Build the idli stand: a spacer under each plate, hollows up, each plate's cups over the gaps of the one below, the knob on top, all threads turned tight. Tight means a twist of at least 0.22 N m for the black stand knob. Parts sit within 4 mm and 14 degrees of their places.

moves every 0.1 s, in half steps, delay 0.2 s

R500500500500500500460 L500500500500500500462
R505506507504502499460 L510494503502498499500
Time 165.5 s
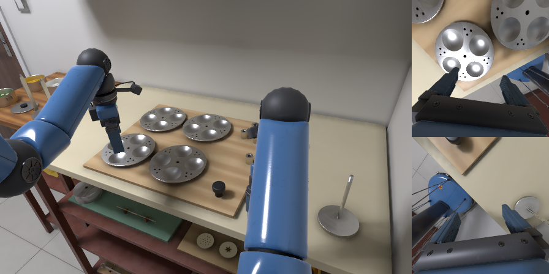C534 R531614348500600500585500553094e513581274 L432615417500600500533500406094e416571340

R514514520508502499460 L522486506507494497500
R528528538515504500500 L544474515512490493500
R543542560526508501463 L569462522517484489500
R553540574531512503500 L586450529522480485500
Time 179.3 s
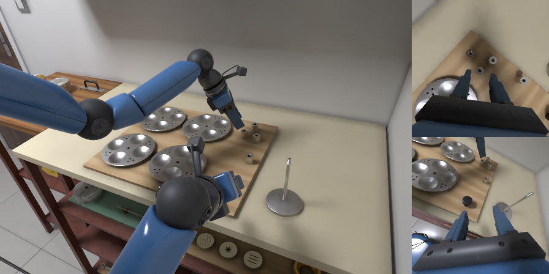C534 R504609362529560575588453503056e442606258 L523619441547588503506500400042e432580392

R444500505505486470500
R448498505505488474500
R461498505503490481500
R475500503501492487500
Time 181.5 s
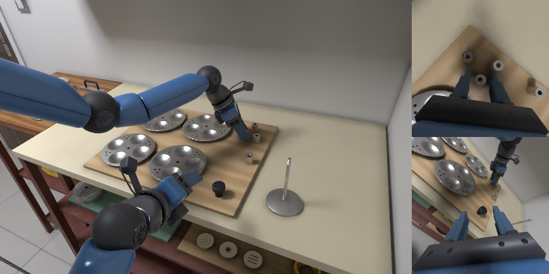C534 R487609364534546582568428512056e441602243 L528632442547588503506500400030e436576393

L500498500
hold
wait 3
R494500500501498497500 L497484499
R486500501500492494500 L497466497
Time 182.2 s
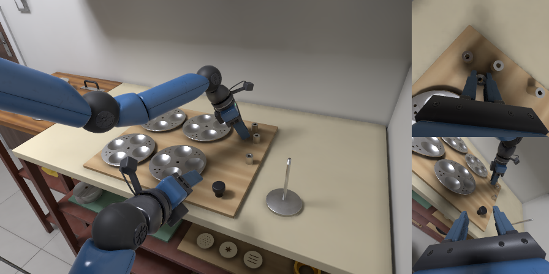C534 R487609364534546582568428512056e441602243 L528632442547588503506500400020e436576393

R475500501502486489500 L495446483500506500500
R465498503504480483500 L498434462500514500500
R458498503505478479500 L507438435500524500500
R455500505504476477500 L514452415500532500500
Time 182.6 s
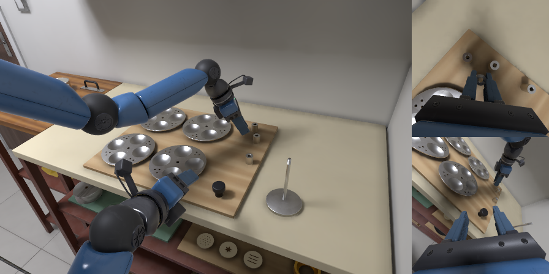C534 R483609365530543585563424517056e442601240 L527623439547588502503500400020e435578391

R453500506504474477500 L517460405500536500500
R455498505506474478500 L519462405500538500500
R457500504507478480500 L518462403498538501500
R458500503508480482500 L516460404498536501500
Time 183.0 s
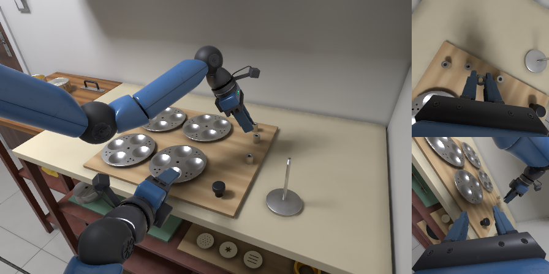C534 R473609366521536591544414524056e443600235 L530612421546588491479501402020e436580385

R468498502505484485500 L515460406500536500500
R481498501503490490500 L515460406500536500500
R490500502 L516460404497536499500
L517460405497536499500
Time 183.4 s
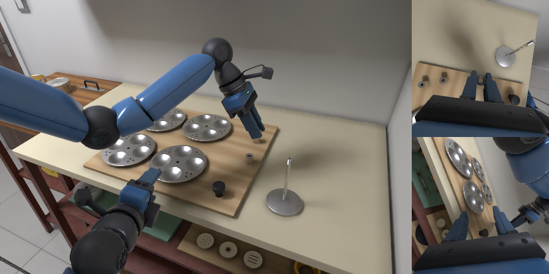C534 R465609367513530595529408525056e445599233 L533604400542588479453501412020e441579379

L514462411500534500500
L512466420500532500500
L508474439500524500500
L504482462498514501500
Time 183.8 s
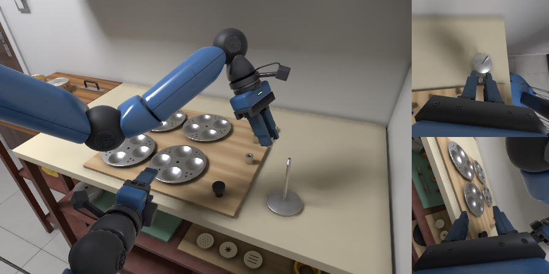C534 R465609367512530595528408525056e445599233 L536594377534588467429501429020e446575374

L502490482498506501500
L500498496500502500500
hold
hold
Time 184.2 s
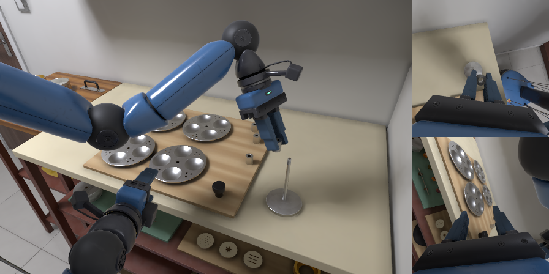C534 R465609367512530595529408525056e445599233 L536592372531588465425500434020e448574372

hold
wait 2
L504498511
L509498522
L512498525
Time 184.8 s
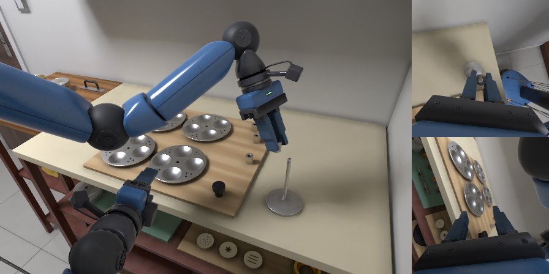C534 R465609367512530595529408525056e445599233 L537592373531588465425500434020e449573373

L511498523
L505500513
hold
hold
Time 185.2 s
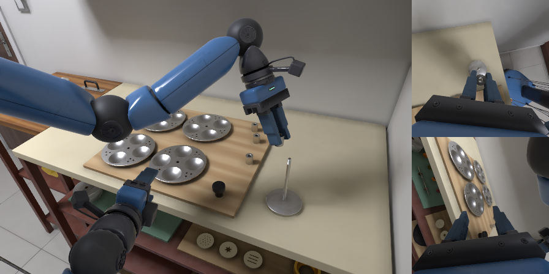C534 R465609367512530595529408525056e445599233 L539592377531588465425500434020e450570375

hold
L500498500
hold
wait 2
L509504490
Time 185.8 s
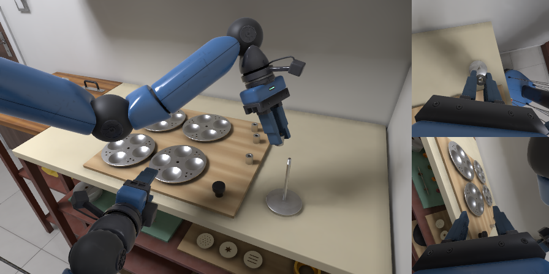C534 R465609367512530595529408525056e445599233 L539592377531588465425500434020e450570375

L518512480
L524520473
L524524473
L517524483
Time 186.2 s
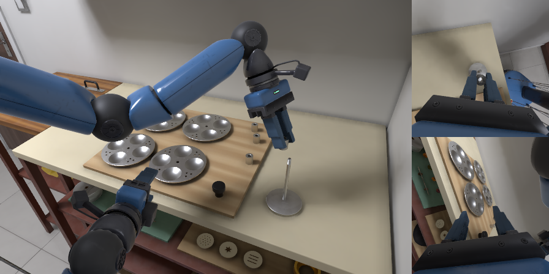C534 R465609367512530595529408525056e445599233 L543595373531588465425500434020e452569373

L507522495
L500520500498500501500
L498522501
L498536501
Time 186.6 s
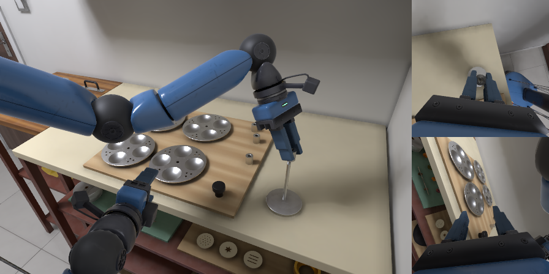C534 R465609367512530595529408525056e445599233 L545600371531588464425500434020e452569372

L500552500
L500562500
L500564500
L498564501
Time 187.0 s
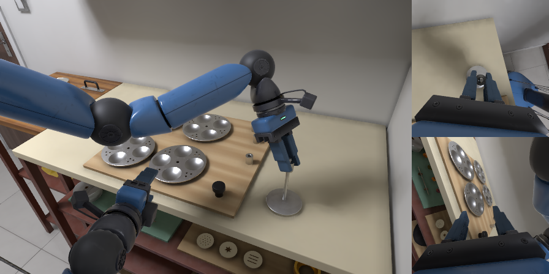C534 R465609367512530595529408525056e445599233 L545610371530588464425499434020e450571372

L498564501
L500562500
L500554500
L500538500
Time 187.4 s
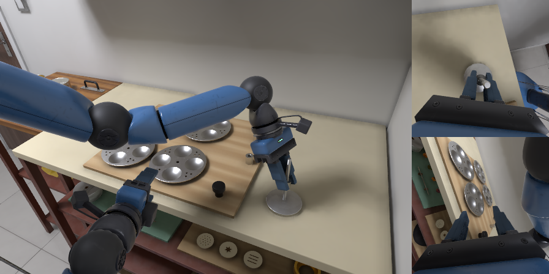C534 R465609367512530595529408525056e445599233 L544625371530588464425499434020e449572371

L500522500502500499517
L500508500
hold
hold
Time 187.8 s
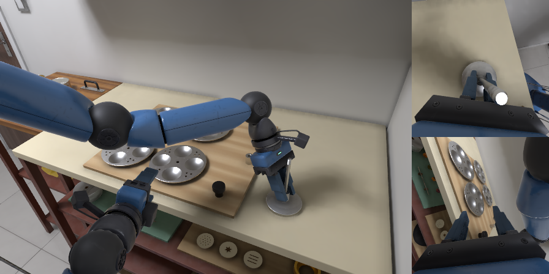C534 R465609367512530595529408525056e445599233 L544631371531588464425500434020e450572371

hold
hold
hold
hold
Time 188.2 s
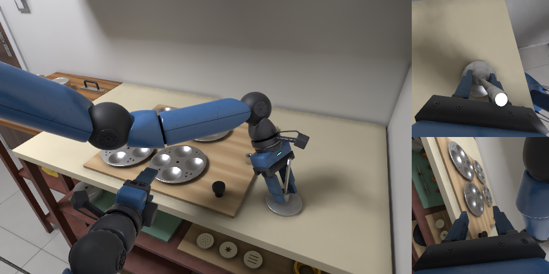C534 R465609367512530595529408525056e445599233 L544631371531588465425500434037e449572371

R504502511501498497500 L491490510
R512506525503496497500 L480476521500500500540
R520510546502496495500 L465462537497498499540
R529514564503496490500 L451452551497496499540
R537522572505492485500 L439454563497488497540
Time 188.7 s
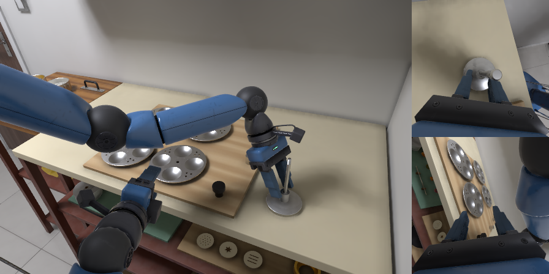C534 R467611372510528595526407525056e444601239 L540626376531588464425500434037e446576373

R537526563507490484500 L432460567493482494540
R520526507507492484500 L428464569493478492540
R500526446507492484500 L426466568493478492529
R485522411505492485500 L421472561493476492500
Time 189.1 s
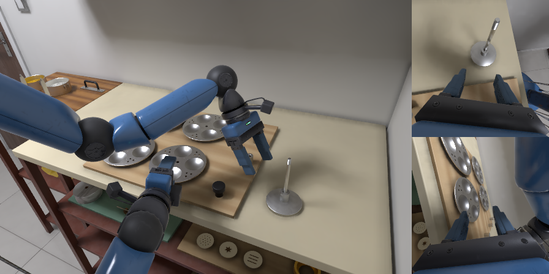C534 R474616383507523597514403522056e444605250 L526617391540585465434500425078e433586377

R480514405506494487500 L414480555493474492500
R481514413505496491500 L409492546494474490500
R483514425503496492500 L406506539494474490500
R488508447 L404520529494474491500
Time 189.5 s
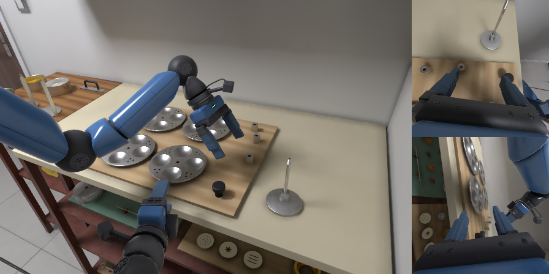C534 R470621361505519598503402518056e434598234 L505612405553579471451500413093e417595379

R491504467503498497500 L402528519494476491500
R496502484 L406530511496476489500
L414528506496478491500
L437522503498484494500
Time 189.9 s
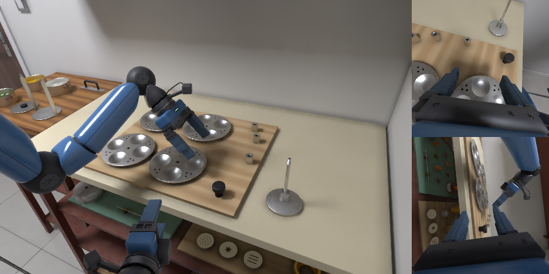C534 R468622355504517598501401517056e427594230 L484618409564574479469500405093e398604370

R500500500 L460516503499490496500
L482508503
hold
L501500502500500500500
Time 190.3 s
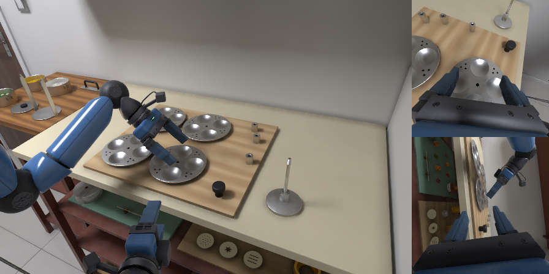C534 R468622355503517598501401517056e427594230 L477621410567572482475500403093e389606363

hold
hold
hold
hold
L500510500
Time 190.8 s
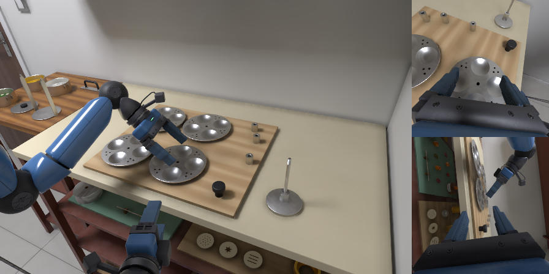C534 R468622355503517598501401517056e427594230 L477621410567572482475499403093e389606363

L500524500
L499536498
L499542498502500499500
L499536498
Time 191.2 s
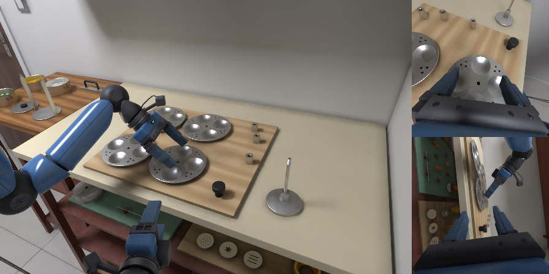C534 R468622355503517598501401517056e427594230 L477626410567572482475499403093e388607362

L499524498
L500512500
hold
hold
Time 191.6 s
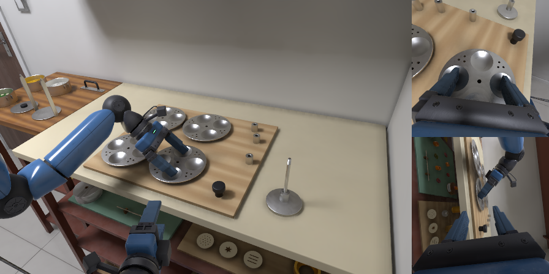C534 R468622355503517598501401517056e427594230 L477631410568571483475500403093e387607360

hold
R511508511 L500504494501504502500
R523514519499502498500 L501504487501510502500
R527516524 L502504482501514502500
R524516523 L502504478500516500500
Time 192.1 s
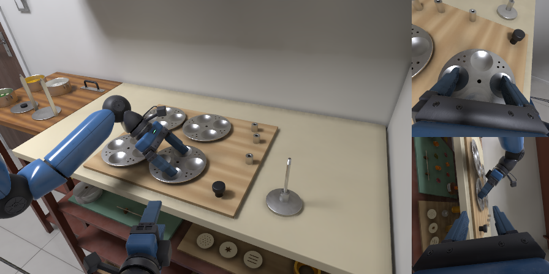C534 R471623357504517598500401517056e428596232 L477631408567572480472500404092e387607360

R516510513 L501504476500516500500
L501504476501516502500
L501504474501516502500
L501504474500516500500
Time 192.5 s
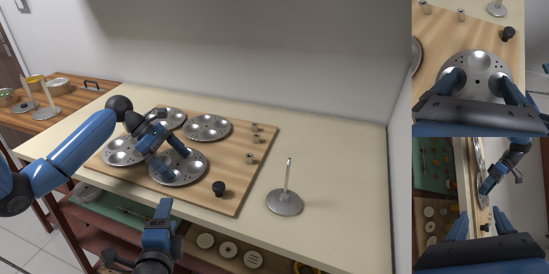C534 R474625360504517598500402517056e429598237 L477631404564572473461500408093e388607361

L501504474500518500500
L501504476500518500500
L501504476500516500500
L501504476501516502500
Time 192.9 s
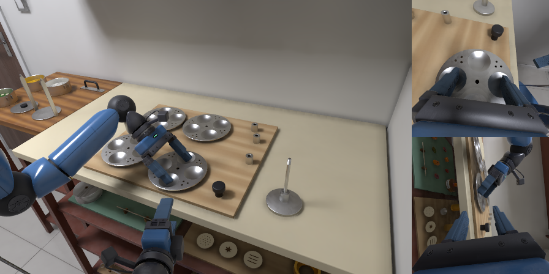C534 R474625360505517598500402517056e429598237 L477631399561572465450500413092e389607362

L501504476501518502500
L501504476500518500500
L501504476500516500500
L499504477500516500500
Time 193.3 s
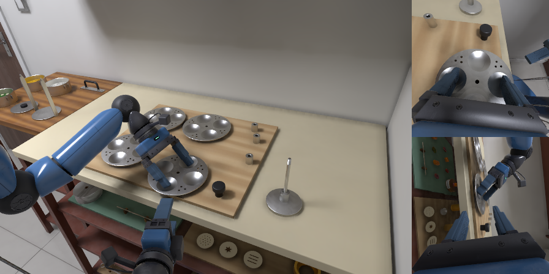C534 R474625360505517598500402517056e429598237 L477631395556572459441500419092e390606363

L499504475500516500500
L501504474500518500500
L501504476501518502500
L499504477501516502500
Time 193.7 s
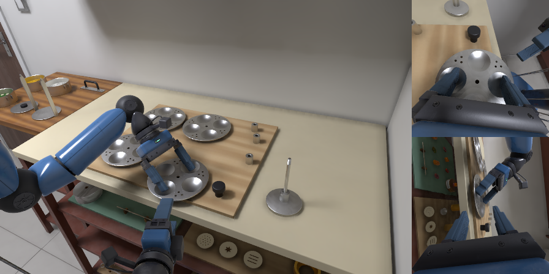C534 R474625360504517598500402517056e429598237 L477631389550572452430500428092e392606363

L499504477500516500500
L499504477500516500500
L500504478500514500500
L501506480498512501500
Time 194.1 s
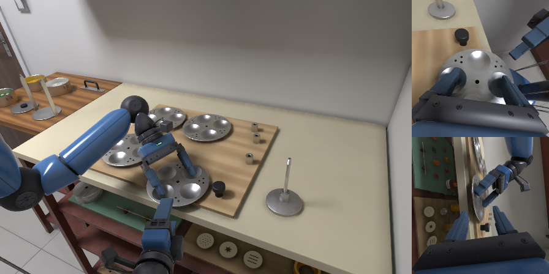C534 R474625360504517598500402517056e429598237 L477631385544572446422501437093e393606364

L500506489501508502500
hold
hold
hold
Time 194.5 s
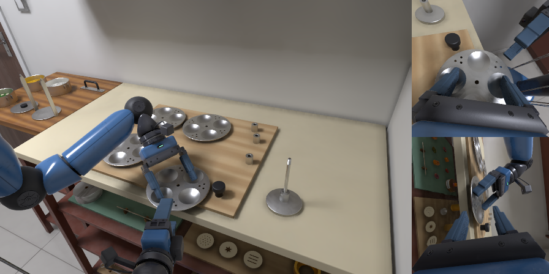C534 R474625360505517598500402517056e429598237 L477631383541572444419501442093e394606364

hold
R502502510500504500500 L499490498
R502502521500508500500 L502472499501500502460
R501502530500510500500 L523454504503492503460
R500502534501510502500 L545452510506484504460
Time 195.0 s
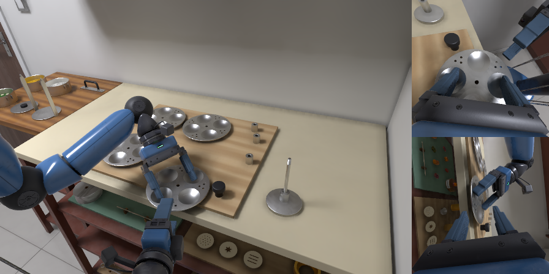C534 R474626362507517598501402517056e432598236 L477628382540572444419500442093e395605365

R500500532 L567472519510476509500
R500500528 L586492529511470511460
R503502525 L593500541511470513500
R504502520500500500460 L592498554511472513500
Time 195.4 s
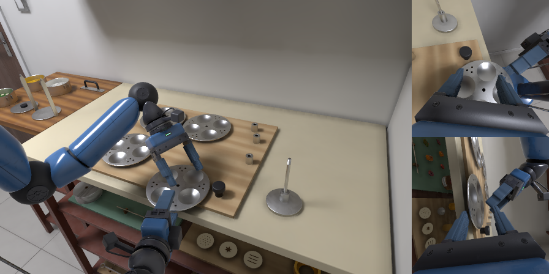C534 R474626368512517598502401517056e438601239 L489622385544577454428500431060e404603369

R501500513500500500460 L588494566511474511500
R499500503500500500460 L580490572508476510500
L573490572506478510500
R500500500500500500460 L567490568506480509500
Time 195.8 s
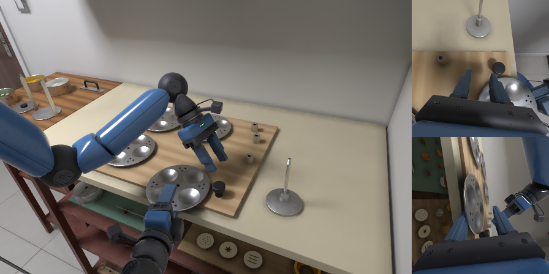C534 R475626372512517598502401517056e440602241 L509621397544584470443500418042e420595376

R500500500500500500461 L553492552507486506500
L533496534504490505500
L513498516
hold
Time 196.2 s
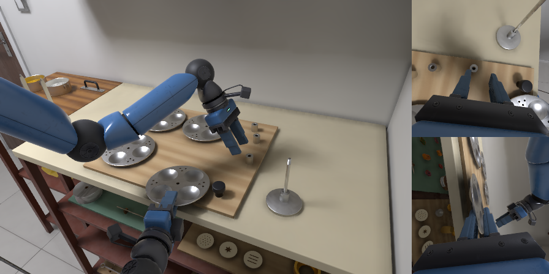C534 R475627372512517598502401517004e440602241 L522619410542588478454500411042e431585383

hold
L500500500
R500498500
hold
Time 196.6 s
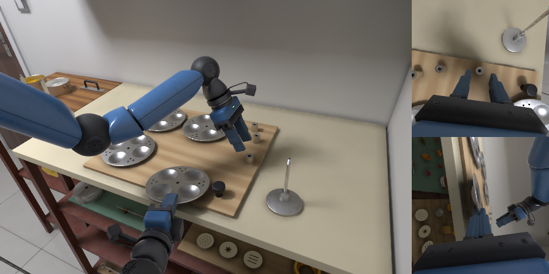C534 R475626372512517598502401517003e440602241 L523619411542588479455500410042e432585383

hold
R500484500504500499500 L506514498
R500466500510500498500 L513528495
R500450500516500498500 L518542491
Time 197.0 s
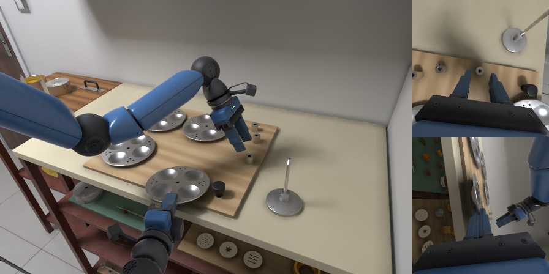C534 R475625372512516598502401516003e440602241 L524620411542588479455500410042e432585383

R498440501521500498500 L520548490
R498446501519500499500 L515540494
R500458500514500499500 L507526497
R501476502 L501514497
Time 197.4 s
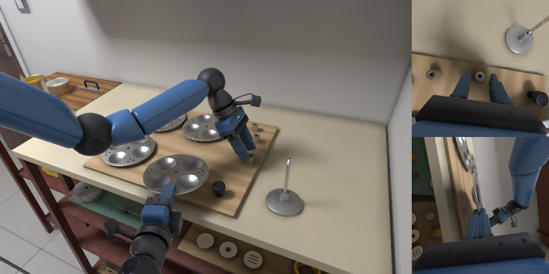C534 R475614372512504599501400504003e439601240 L528630409542588479455500411042e434584382

hold
R500496500502500499500
L500498500500498500460
L500500500500498500460
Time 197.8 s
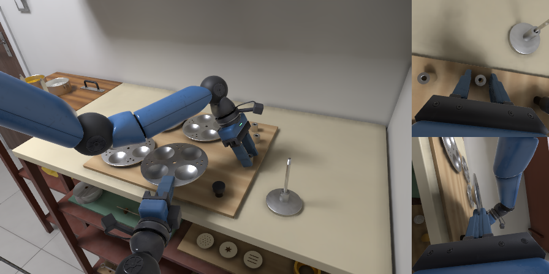C534 R475611372512500599500400500003e439601240 L528632409542588479455500410042e434584382

L500500500500500500460
L498500501500500500464
hold
hold
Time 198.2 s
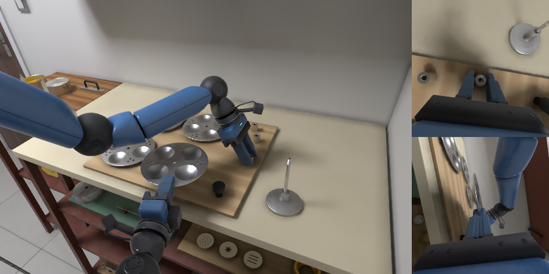C534 R475612372512500599500400500003e439601240 L528632409542588479456500410021e434584382

hold
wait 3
R498496501
hold
hold
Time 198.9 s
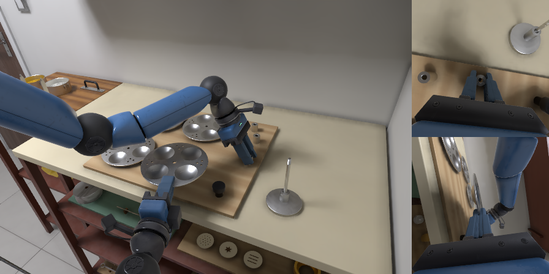C534 R475611372512500599500400500003e439601240 L528632409542588479456500410021e434584382

hold
R514492508500504500500 L498482501
R530488516498506501500 L496464501
R546484525496510501500 L500444500500502500500
R559480531494512500500 L504430499
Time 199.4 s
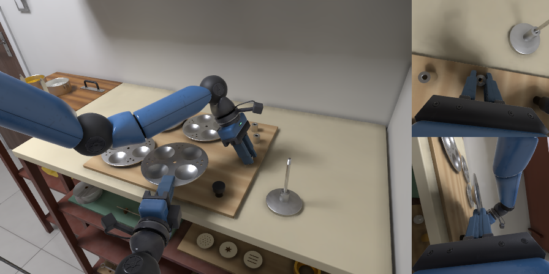C534 R477611373514501599500400501003e439602242 L528629409542588480456500410021e433584382

R572476536492514501500 L512418497500502500500
R583474541490518502500 L526410494500504500500
R590474542488520503500 L532402489500506500500
R592472543489520504500 L536400488500506500500
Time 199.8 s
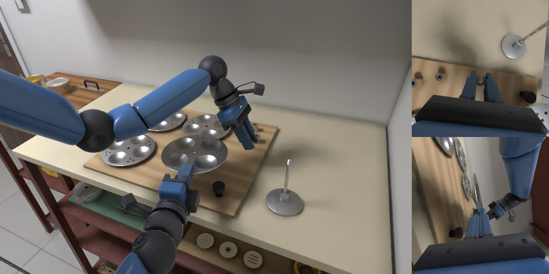C534 R491607380523507597501400507003e442605254 L529613409542588479455500411021e438579384

R596470542491522504500 L537398490500506500500
R597470535493526503500 L537398490500506500500
R591470518494530502500 L535398486500506500500
R574472492500534500500 L535398484500506500500
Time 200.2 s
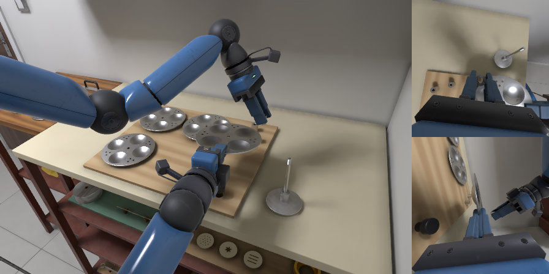C534 R512600389538516591506401515003e451607270 L538591407541588477451500413021e448566386

R555478466506536498500 L530410471499510498500
R532484445509536494500 L521440444499514498500
R516486431512534491500 L507484424500514500500
R506488422513532489500 L488532421500514500500
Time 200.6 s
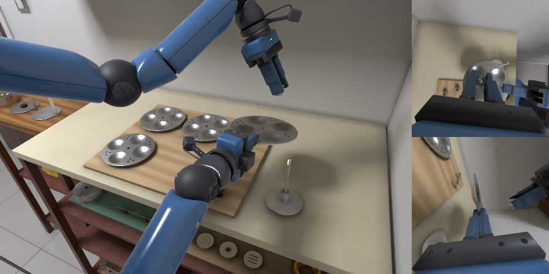C534 R528595384563515576509401511003e452607272 L545570399539588474444500417021e456554385

R502492422512530487500 L477564425500512500500
R500496429510530487500 L474572433500510500500
R502504445507524491500 L476564445498510501500
R506518476504512494500 L483546462498508501500
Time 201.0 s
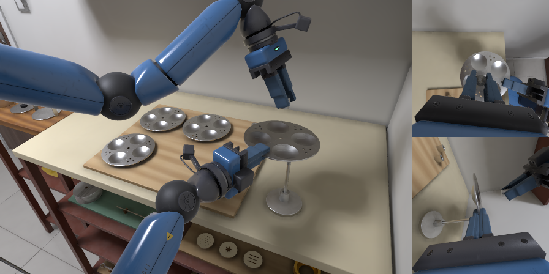C534 R530593369578504562503400502003e447607262 L542579384537588471437501422021e452566377

R506524498 L491526478
R503514503 L498510490
L499502498
hold
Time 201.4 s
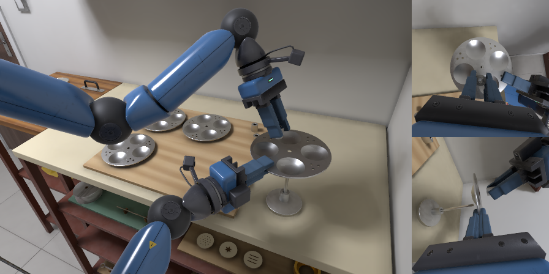C534 R531597364583499555500400500003e446607261 L539588377535588469434500425021e449572374

hold
hold
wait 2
R501506497
R500516496
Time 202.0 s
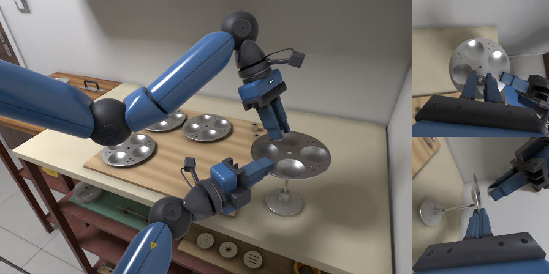C534 R531597364583500555500400500003e446607261 L539588377535588469434500425021e449572374

R501520497
R500518500
R500522500499500503500
R500532500496500506500
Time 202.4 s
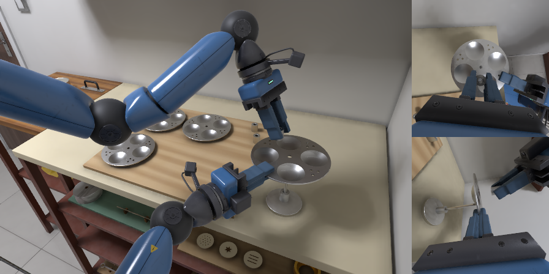C534 R531600364583500555500400500003e446607260 L539588377535588469434500425021e449572374

R500550500493500509500
R500566500491500514500
R500570500489500515500
R500564500489500515500
